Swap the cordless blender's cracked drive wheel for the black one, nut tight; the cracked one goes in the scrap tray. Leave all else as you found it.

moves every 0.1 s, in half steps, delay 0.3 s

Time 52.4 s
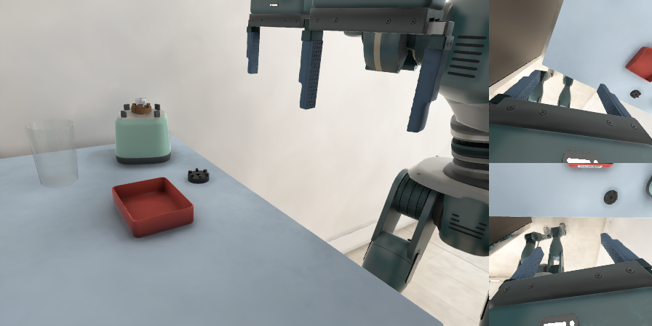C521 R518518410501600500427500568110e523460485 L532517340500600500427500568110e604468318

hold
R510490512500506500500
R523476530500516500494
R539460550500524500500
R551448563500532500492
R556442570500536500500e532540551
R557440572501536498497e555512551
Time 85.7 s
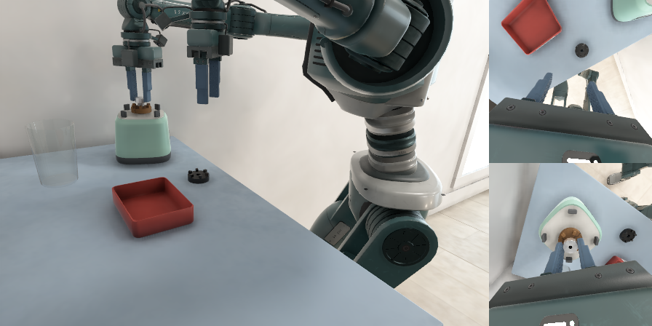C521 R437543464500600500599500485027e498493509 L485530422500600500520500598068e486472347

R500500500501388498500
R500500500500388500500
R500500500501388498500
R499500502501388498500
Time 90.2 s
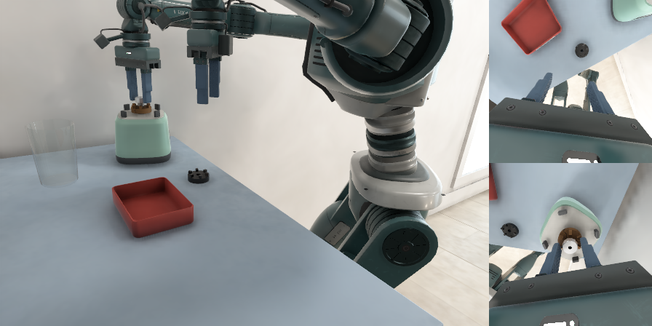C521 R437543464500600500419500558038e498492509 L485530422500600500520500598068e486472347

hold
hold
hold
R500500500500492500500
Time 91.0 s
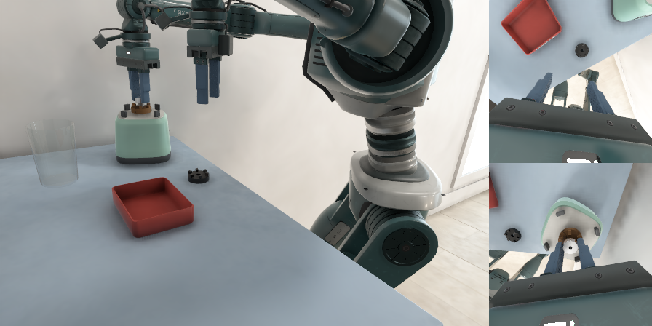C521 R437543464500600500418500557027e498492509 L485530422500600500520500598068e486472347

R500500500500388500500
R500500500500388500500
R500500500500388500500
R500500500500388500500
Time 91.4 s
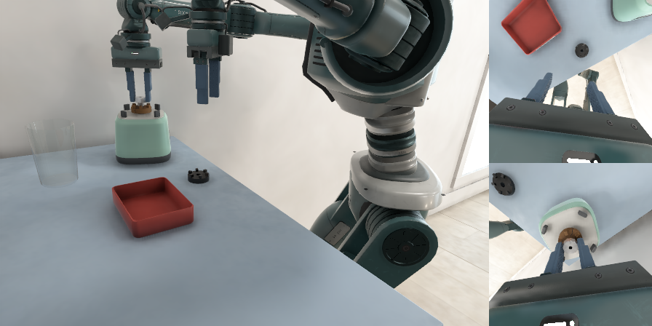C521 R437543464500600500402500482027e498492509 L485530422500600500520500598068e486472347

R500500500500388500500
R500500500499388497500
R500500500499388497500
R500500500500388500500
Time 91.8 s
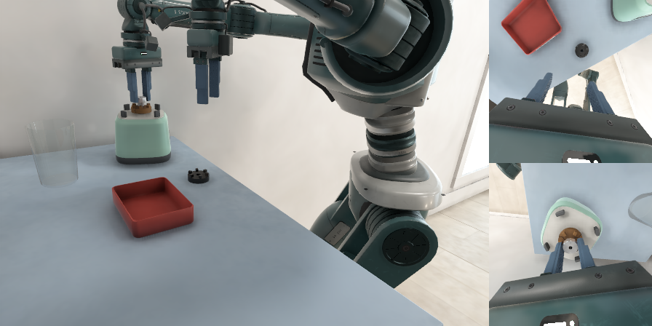C521 R437543464499600500447500415027e498492509 L485530422500600500520500598068e486472347

R500500500500388500500
R500500500500388500500
R500500500500388500500
R500500500498388499500
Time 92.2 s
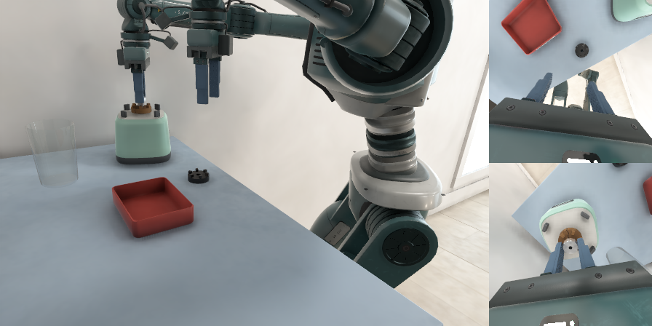C521 R437543464500600500527500404027e498492509 L485530422500600500520500598068e486472347

R500500500498388499500
R500500500498388499500
R500498500498388499500
R500498500498388499500
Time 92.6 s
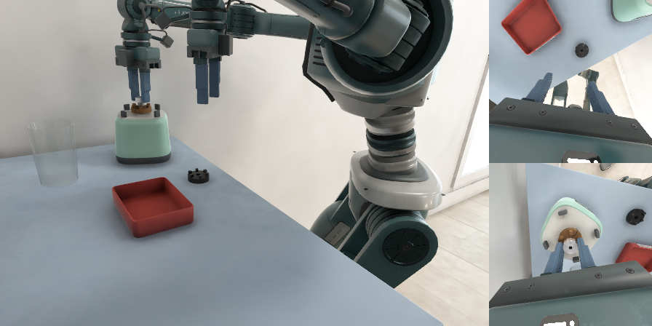C521 R437543464500600500589500455027e498492509 L485530422500600500520500598068e486472347

R500498500501388498500
R500498500501390498500
R499498502501390498500
R499498502501388498500
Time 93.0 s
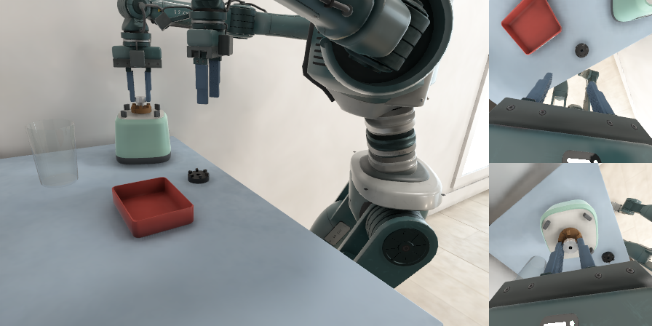C521 R437543464500600500593500536027e498492509 L485530422500600500520500598068e486472347

R499498502501388498500
R500498500501390498500
R500498500500388500500
R500498500500396500500
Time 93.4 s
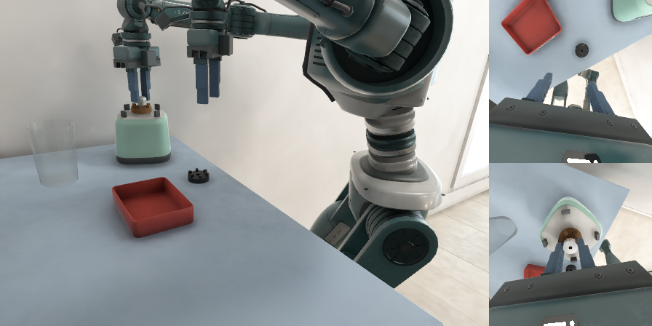C521 R437543464500600500536500593027e498492509 L485530422500600500520500598068e486472347

R500498500500434500500
R500500500500476500500
R500500500
hold
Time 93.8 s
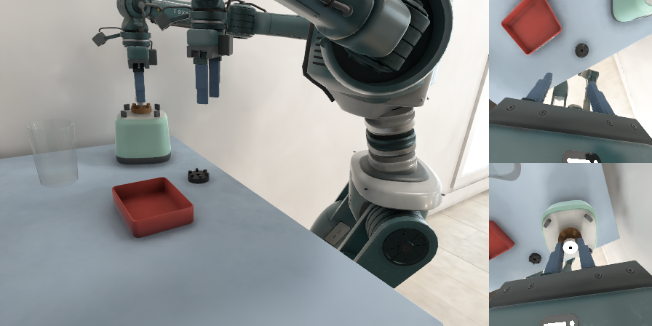C521 R437543464500600500461500592027e498492509 L485530422500600500520500598068e486472347

R500498500500500500500
R500494500500494500500
R500490500500490500500
R500492500500492500500
hold
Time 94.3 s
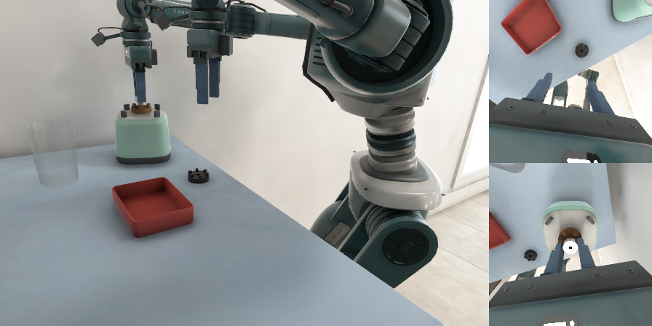C521 R437543464500600500457500590027e498492509 L485530422500600500520500598068e486472347

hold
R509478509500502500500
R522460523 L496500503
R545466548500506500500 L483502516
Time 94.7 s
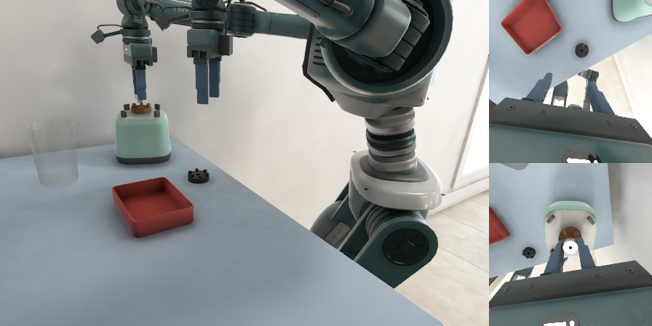C521 R437541464500600500452500588027e498491509 L485530422500600500520500598068e486472347

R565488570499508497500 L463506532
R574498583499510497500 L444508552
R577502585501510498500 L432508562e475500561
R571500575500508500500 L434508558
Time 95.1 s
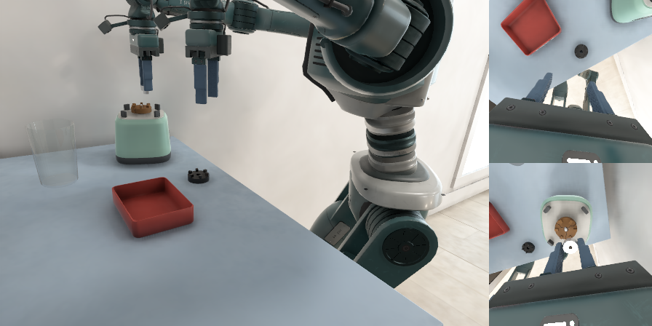C521 R442536469499600500454499589028e500489517 L483531423500600500520500598068e485472348

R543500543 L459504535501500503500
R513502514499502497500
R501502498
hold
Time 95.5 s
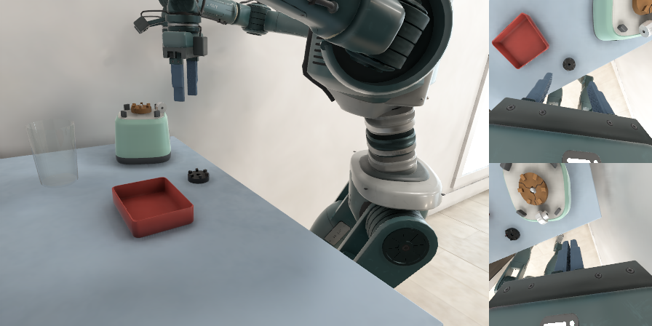C521 R458535486499600500460500592000e511490539 L470532435501600500520500598068e480473361

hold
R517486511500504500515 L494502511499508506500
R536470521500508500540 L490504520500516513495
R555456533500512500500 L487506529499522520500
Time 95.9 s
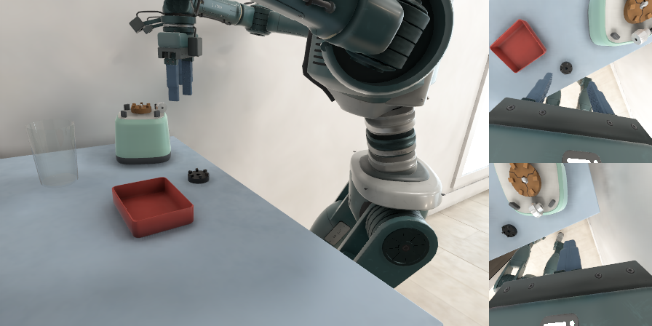C521 R460535488500600500461500592000e513490541 L468532436500600500520500598068e480473362

R566450539500514500540 L483506536499526524495
R566446541500516500540 L481508540500528527500
R563448539500514500540 L482508538500528527497
R553458532500512500540e550474535 L482506538498528526500
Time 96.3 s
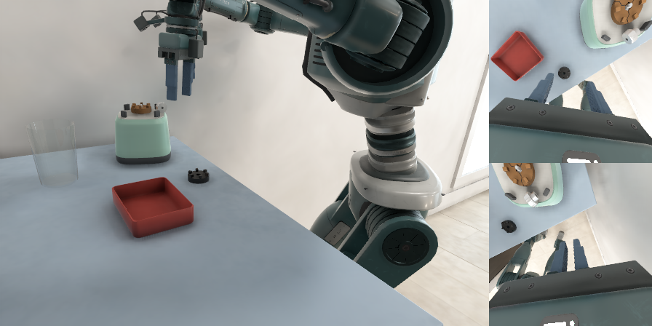C521 R468528493500600500467500595022e520487549 L466533441489599500532503595059e479472367

R542468524500510500533e542468524 L481504540498530526496
R523482512e523480512 L481506540500530525500
R507494504e505496503 L481508540500528525497
Re500498500 L481506540500528525500
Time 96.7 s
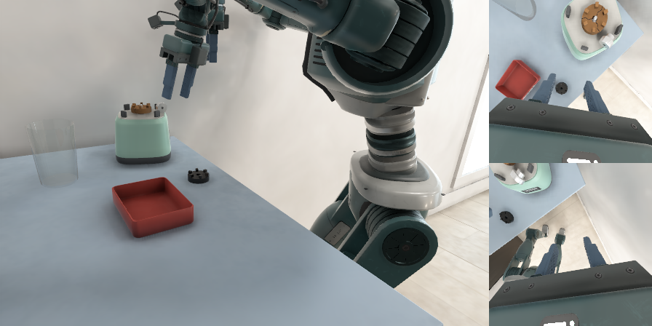C521 R480519500499600500476500597054e528483555 L462535449472596503547511587055e478472373

L483506541500530527497
L483510541498528526500
L481514540499526524500
L482514535501522521500
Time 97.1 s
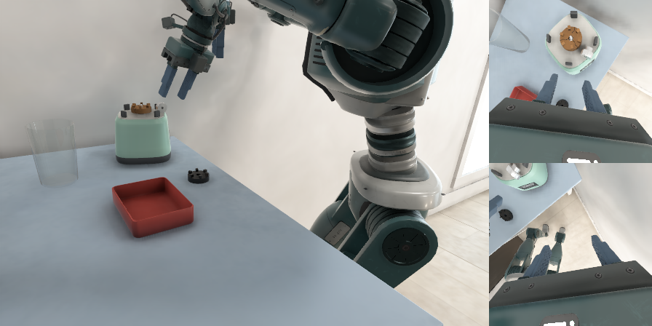C521 R483517502499600500478500598078e531481557 L458536458456589510562522575048e478471379

L486514527501518516500
L494508515500510509500
L497502505
hold
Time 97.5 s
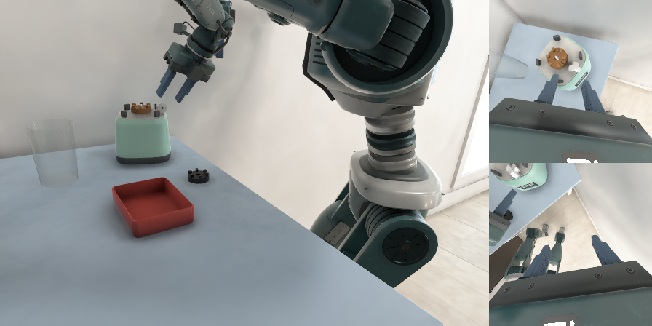C521 R483517502499600500478500598078e531481557 L454539467442579520571536561045e477473385

hold
L496510500500502500489
L492518503
L487522502500502500500
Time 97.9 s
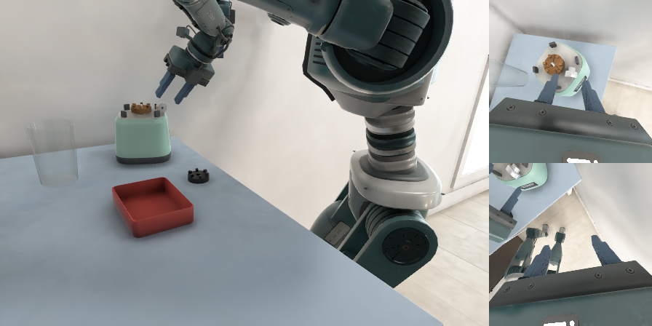C521 R483517502499600500478500598078e531481557 L453539468441578522571538559045e477473385

L484522505
L486520506
L488516505
L489514503
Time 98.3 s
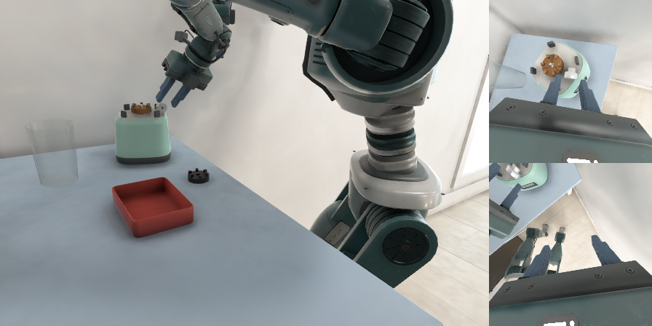C521 R483517502499600500478500598078e531481557 L451543469441578523572538558034e476476386

L492512503
L495506502
hold
hold
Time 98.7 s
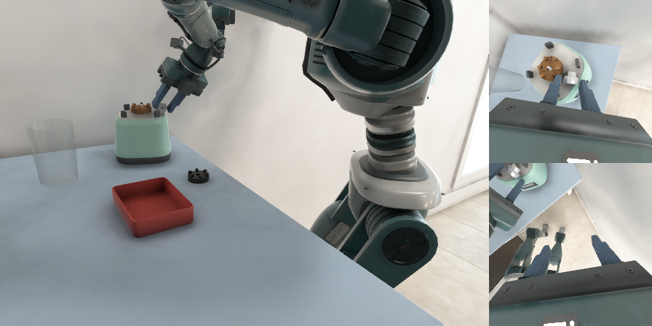C521 R483517502499600500478500598078e531481557 L449546470441578523572538558034e476478387

L500500500500500500466
hold
hold
hold
hold
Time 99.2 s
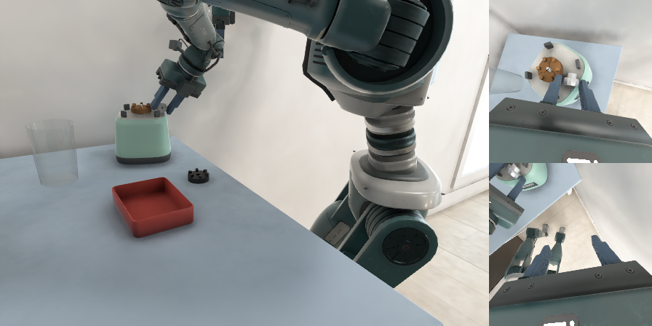C521 R483517502499600500478500598078e531481557 L448547470441578523572538558029e476478387

hold
L511480497503494495500
L518460491506486488500
L521452486508478484500
L516458481508476480500
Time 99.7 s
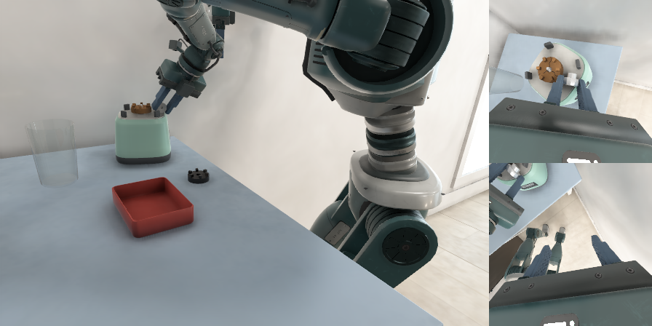C521 R483517502499600500478500598078e531481557 L448547470441578523572538558027e476478387

L511474479509474478500
L505490478509472478500
L502502474509472478500
L499506472510472476500
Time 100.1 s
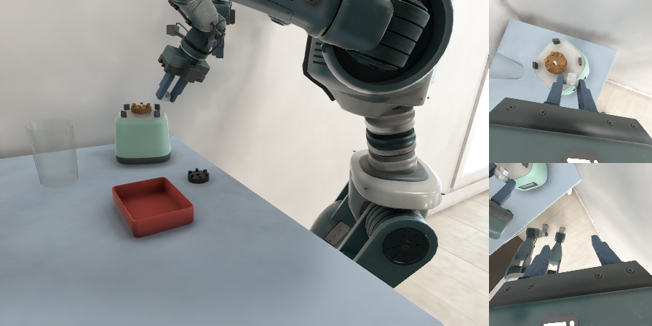C521 R483517502499600500478500598078e531481557 L452538467448583519567526569027e477474384

L499508472509472478500
L499506472509474478500
L499506472509474478500
L499508472509472478500
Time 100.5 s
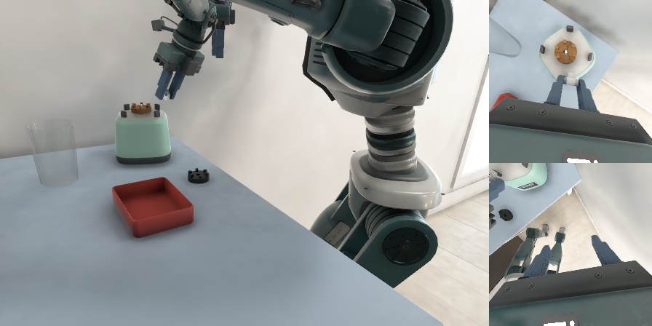C521 R483517502499600500478500598078e531481557 L453538461459590516554510584027e476476378

L500508473509472478500
L500506473510472476500
L500506475510472476500
L500508475509472478500
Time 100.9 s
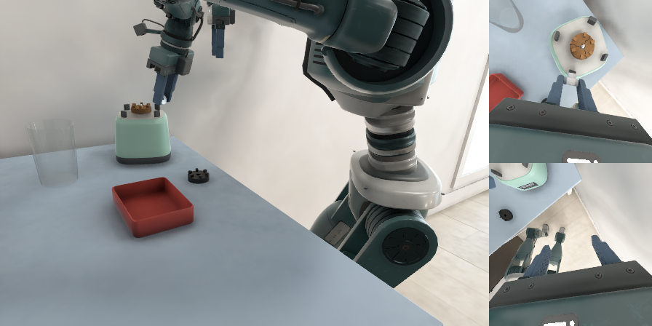C521 R483517502499600500478500598078e531481557 L453539455472595516537496593027e476479373

L499510477509474478500
L500512478509474478500e504512475
L499512479511472479500
L499510481511472479500
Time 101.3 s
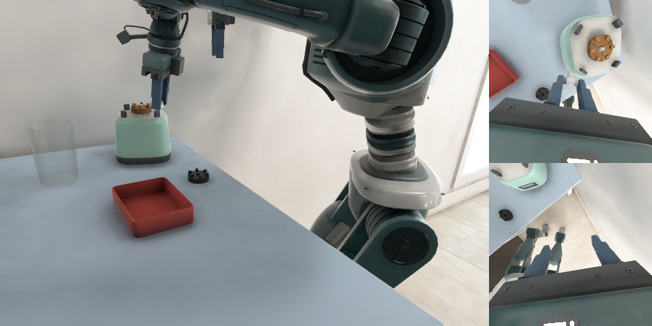C521 R483517502499600500478500598078e531481557 L452541450485597518514484598027e476482366

L500514482509474478500
L500516482509472478500
L499516484509472478500
L501518485509474478500
